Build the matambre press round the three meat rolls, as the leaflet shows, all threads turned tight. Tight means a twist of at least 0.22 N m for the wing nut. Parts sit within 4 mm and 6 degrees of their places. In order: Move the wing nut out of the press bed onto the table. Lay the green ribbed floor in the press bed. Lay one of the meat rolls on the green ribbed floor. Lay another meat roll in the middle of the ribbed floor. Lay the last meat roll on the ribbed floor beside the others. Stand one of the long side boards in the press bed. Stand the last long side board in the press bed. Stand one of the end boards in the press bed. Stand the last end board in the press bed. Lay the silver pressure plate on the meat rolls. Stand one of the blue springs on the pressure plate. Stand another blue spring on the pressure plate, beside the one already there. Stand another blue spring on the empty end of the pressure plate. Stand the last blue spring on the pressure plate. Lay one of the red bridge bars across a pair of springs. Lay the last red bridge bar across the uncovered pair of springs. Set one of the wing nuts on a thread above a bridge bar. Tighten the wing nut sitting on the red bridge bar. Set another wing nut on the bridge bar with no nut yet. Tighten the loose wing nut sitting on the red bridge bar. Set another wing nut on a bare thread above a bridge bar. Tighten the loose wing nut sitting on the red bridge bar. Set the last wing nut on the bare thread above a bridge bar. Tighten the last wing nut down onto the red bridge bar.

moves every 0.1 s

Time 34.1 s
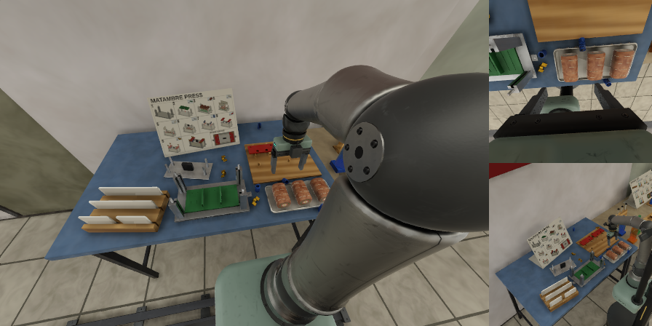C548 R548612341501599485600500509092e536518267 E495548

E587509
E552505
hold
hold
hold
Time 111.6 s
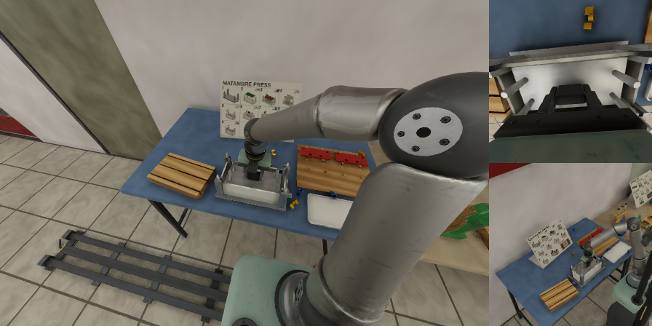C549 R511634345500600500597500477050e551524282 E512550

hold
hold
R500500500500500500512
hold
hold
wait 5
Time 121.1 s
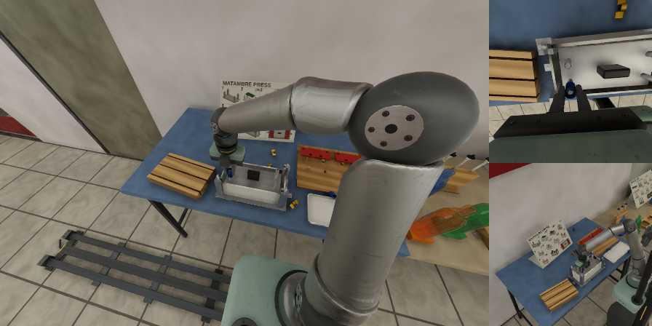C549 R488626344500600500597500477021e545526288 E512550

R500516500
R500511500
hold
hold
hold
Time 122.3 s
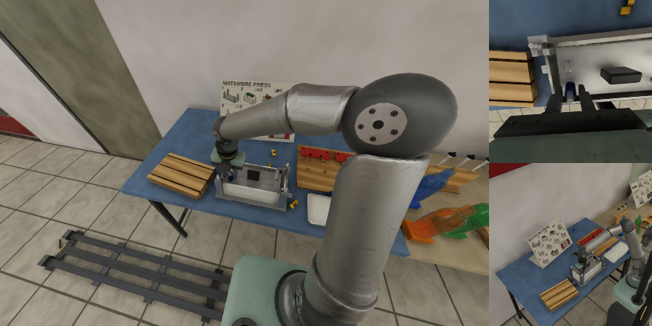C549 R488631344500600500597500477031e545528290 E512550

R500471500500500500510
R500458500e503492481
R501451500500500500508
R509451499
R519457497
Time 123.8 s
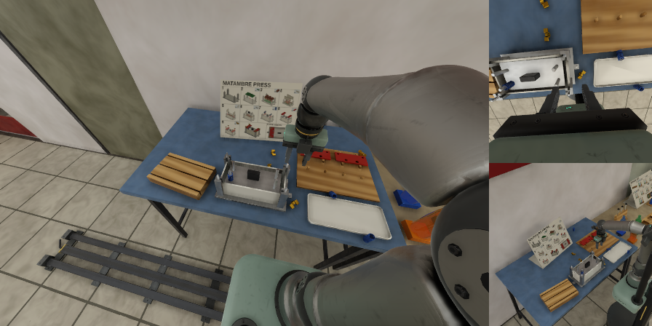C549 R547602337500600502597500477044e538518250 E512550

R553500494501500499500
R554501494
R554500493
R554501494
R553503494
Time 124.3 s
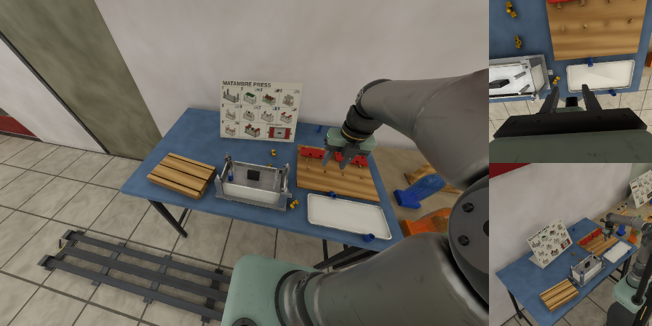C549 R577602333500600503597500477044e541518252 E512550

R551508494
R542522495501500499500
R531537496
R518547498
R507551499501499500500
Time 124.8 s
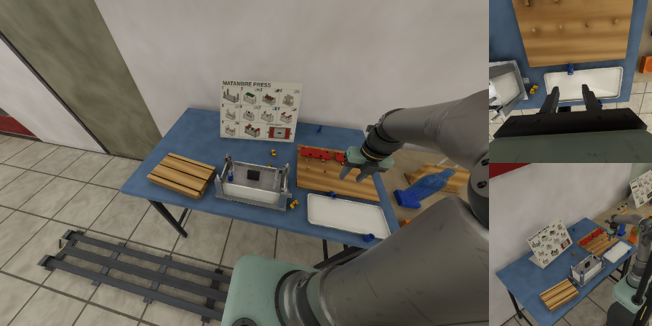C549 R594620331501600503597500477044e552519259 E512550

R500549500
R499544500e522505515
R499532501
R500518500
R499508500
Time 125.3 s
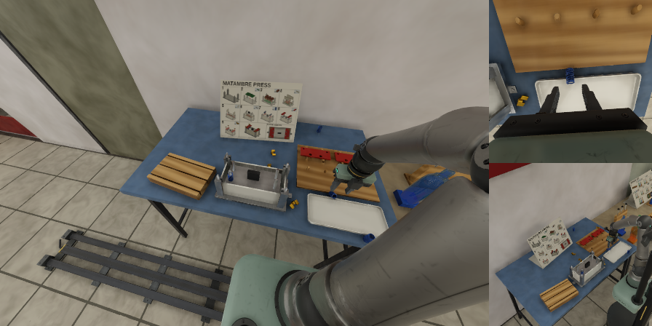C549 R594638331500600504598500478044e562521266 E512550

hold
hold
hold
hold
R500509501501502498500
R500518501
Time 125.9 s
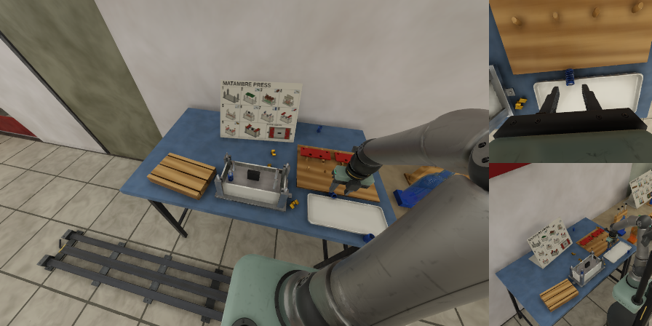C549 R594641332502600505597499476044e563521267 E512550

R500522501500501499500
R500523501500501499500
R500520500
R500514500
R500507500
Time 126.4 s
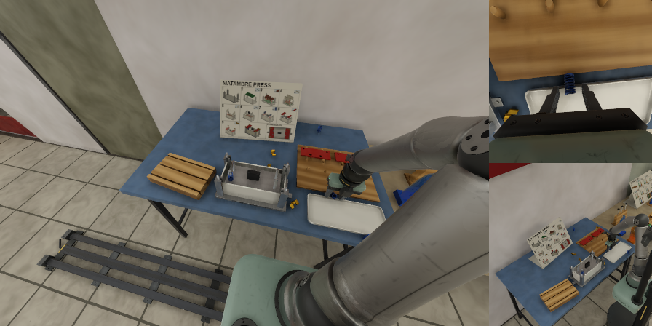C549 R594651332503600505597498475044e568524273 E512550

hold
hold
R500500500500500500460
R500500500500500500460
R500500500500500500465
hold
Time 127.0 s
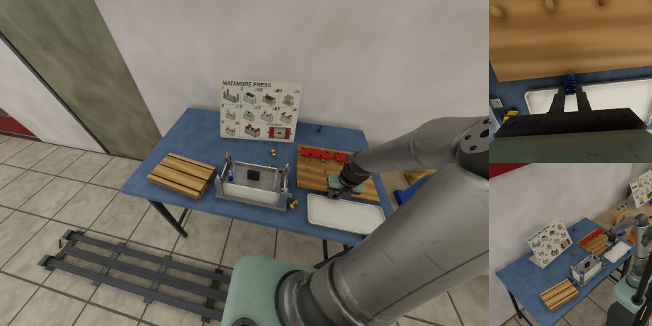C549 R594651332503600505597498475020e568524274 E512550

hold
hold
R500487500
R498473500
R492461500497502502500
R486455502493505504500
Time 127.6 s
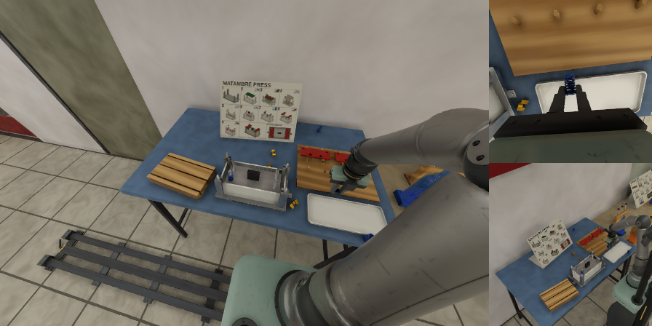C549 R592638332502600502596499473020e563522268 E512550

R482452503491505505500
R479452503491506506500
R473457505490507506500
R466462507489507506500
R458471508489506506500
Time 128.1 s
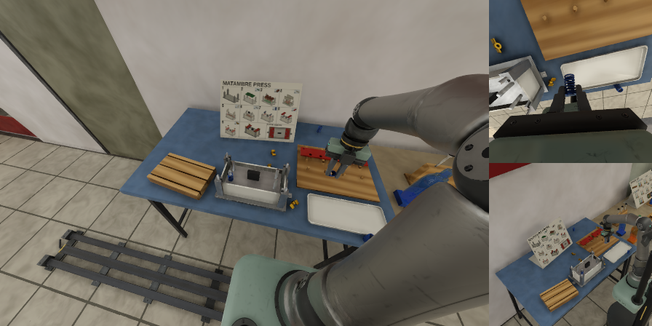C549 R577614335491598485592503462020e556520265 E512550

R452481510490506507500
R449490511490507506500
R448496512490506506500
R448499512491506506500e508507522
R448500512491506506500e508508523
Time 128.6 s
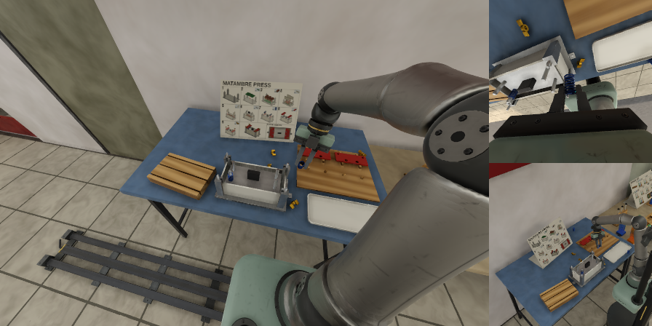C549 R549610341478592469587504450020e557522274 E512550

R448499511491506506500
R448499512491506505500
R448499512492506505500
R448499512492506506500
R449499512491506506500
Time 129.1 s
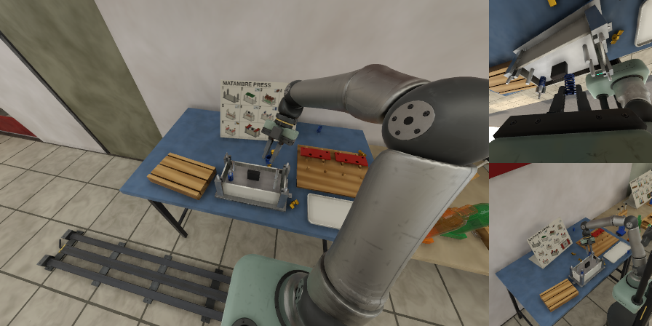C549 R520609348465583457580503440020e558528288 E512550

R449499513491506506500
R448498512492506505500
R449499512492506505500
R454503511492506505500e495518527
R463507509494505504500
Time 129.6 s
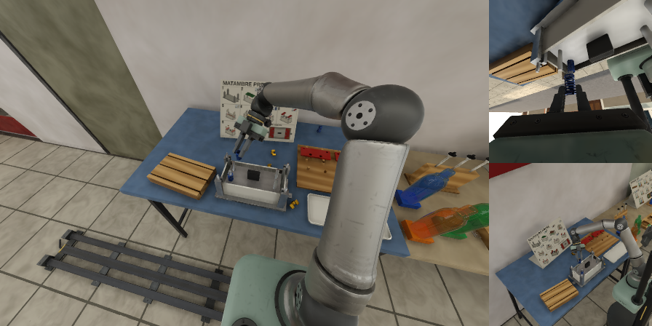C549 R493610354453572449573500432020e555537304 E512550

R479510505497503503500
R492511502
R499507501
hold
R501501500
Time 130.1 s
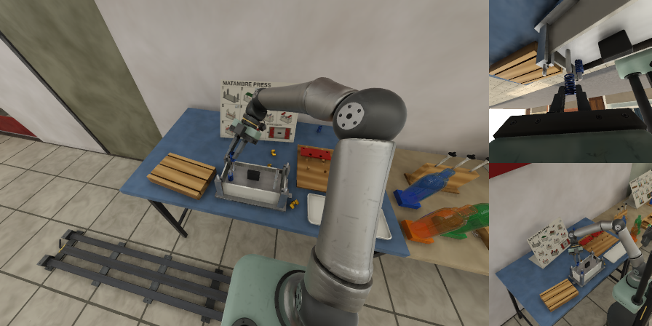C549 R489613355451570449572500431020e554540308 E512550

hold
hold
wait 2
R500504500
R500509500500499500500
R500511500
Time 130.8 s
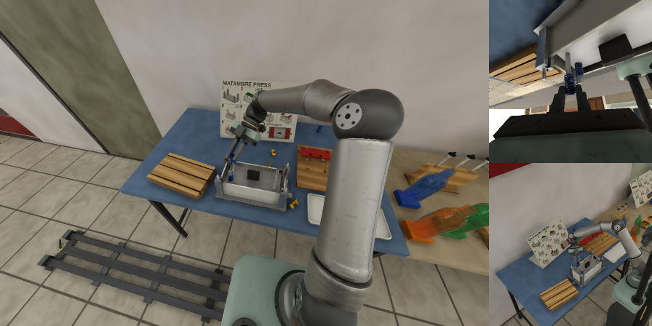C549 R490616355451570448573500431020e554541309 E512550

R500509500
hold
hold
R500500500
hold
R500502500
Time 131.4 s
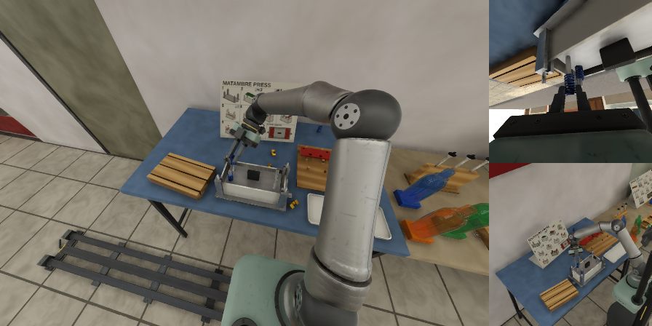C549 R490618355451570448573500431020e554541310 E512550

R500509500
R500516500
R500521500
R500522500
R500517501
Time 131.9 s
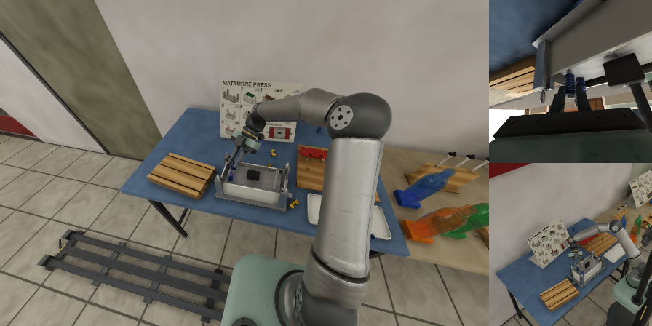C549 R489628355451570448573500431020e554544313 E512550

R500510500
R500504500
hold
hold
R500501500500500500510
hold
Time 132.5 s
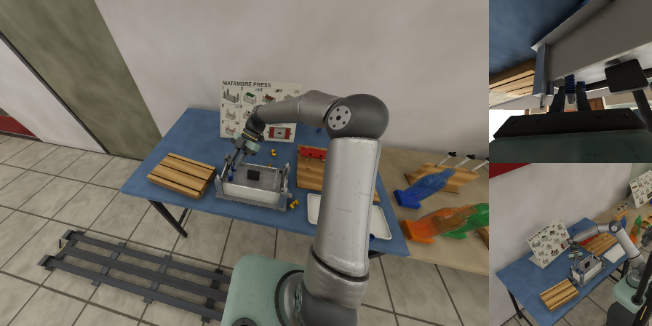C549 R489629355451570448573500431029e554545314 E512550

hold
hold
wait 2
R502487502
R505473505500500500510
R505460505
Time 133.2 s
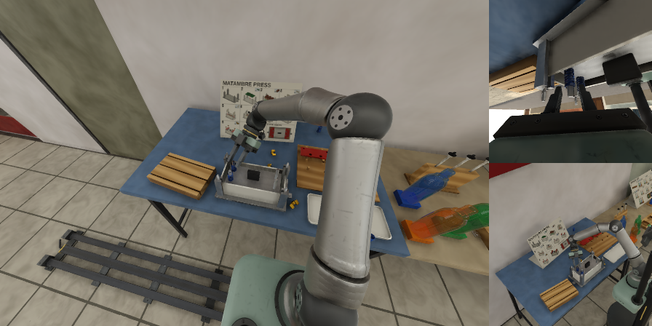C549 R490624356451570448573500431040e554544313 E512550

R505453504500500500504
R509451499
R516457494501500499500
R529472486
R541488479500500499500e515483471
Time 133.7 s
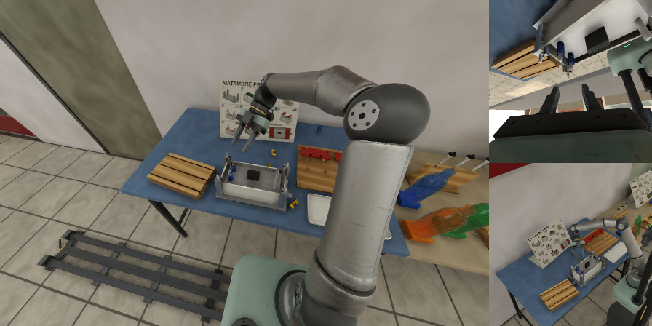C549 R499601354452572450573500431044e555535301 E512550

R547497476500500499500
R547500476
R546501476501500499500
R547501476
R547500476
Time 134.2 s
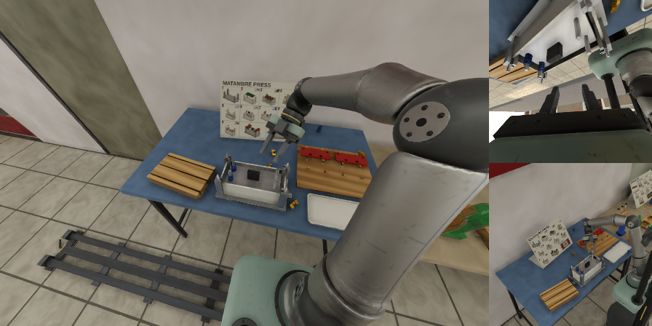C549 R524600341452573451572501431044e560526285 E512550

R547500477500499499500
R547500476
R547500476501500499500
R548501476
R547501476500499499500
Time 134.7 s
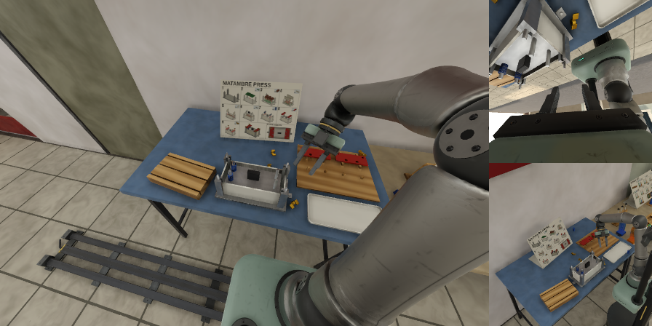C549 R550600327453574452572501431044e561523273 E512550

R547501476500499498500
R547500476
R547500476501500499500
R548501477501500499500
R547500476
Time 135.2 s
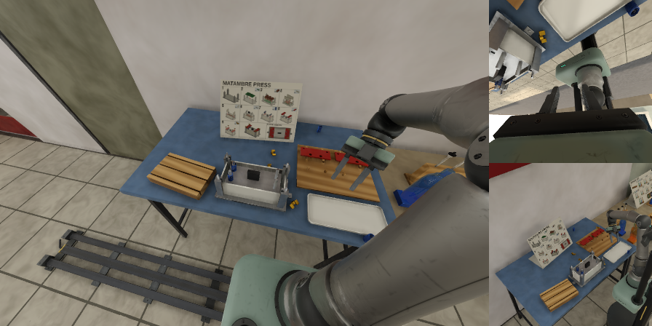C549 R576601314454576453572501430044e563522268 E512550

R547500477500499498500
R547501477
R547502476501500499500e517503495
R547505476501500499500
R545511478
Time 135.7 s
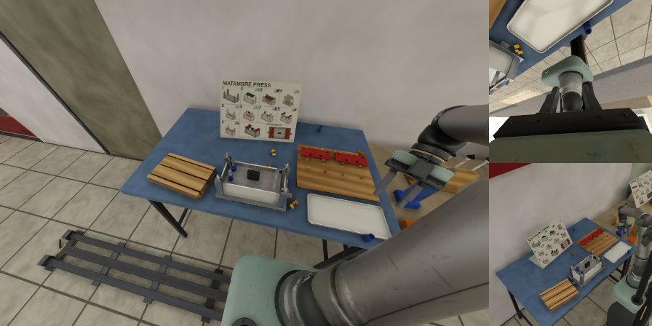C549 R602602300456577455572501431044e571523265 E512550

R535525483501499499500
R526539488501499498500
R514547493
R505551498501500499500
R500548499
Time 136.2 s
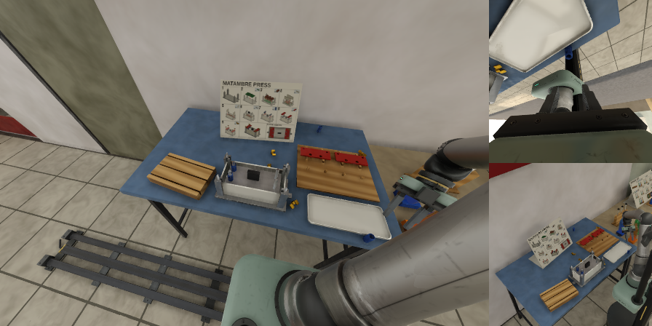C549 R614623294457578455572500431044e583528269 E512550

R498541499501500498500
R497529498
R497517498
R498508499
hold
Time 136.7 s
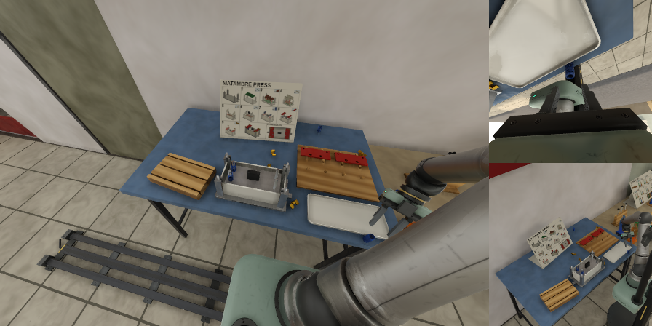C549 R612637293458579456572500431044e587531272 E512550

R500500499
hold
hold
hold
R499508498
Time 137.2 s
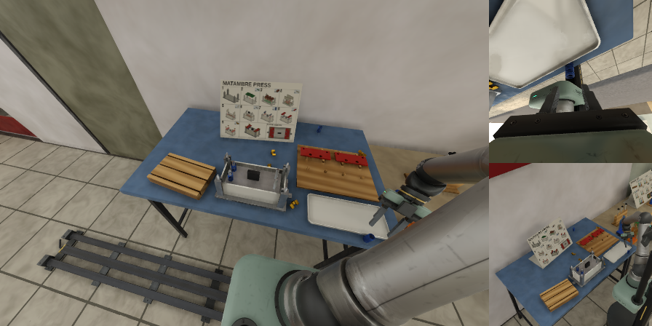C549 R613637293458580456572500431044e587531271 E512550

R497517495
R495522494e510506501
R495522495
R496518496
R497513497
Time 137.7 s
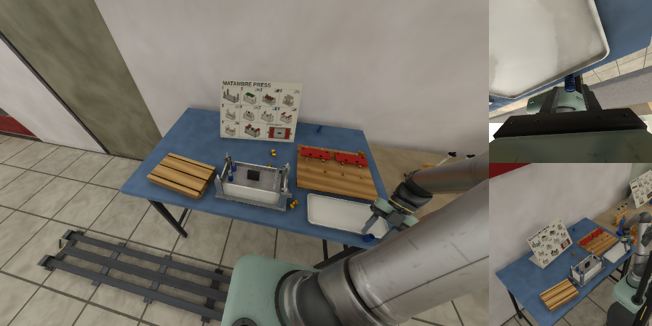C549 R610648290458579456572500431044e592534273 E512550

R498507498
hold
hold
R500500500500500500460
R500500500500500500460
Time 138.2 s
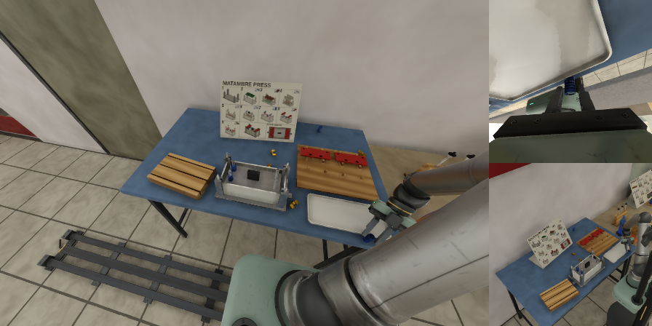C549 R610649290458579456572500431020e592535273 E512550

R500500500500500500471
hold
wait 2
R503488503
R503476508
R490472516
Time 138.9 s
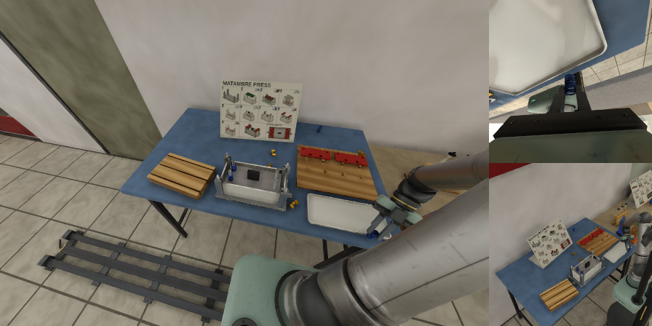C549 R610642293458580456572500431020e590533272 E512550

R474474523
R464477526
R460481526
R459484527
R458484527
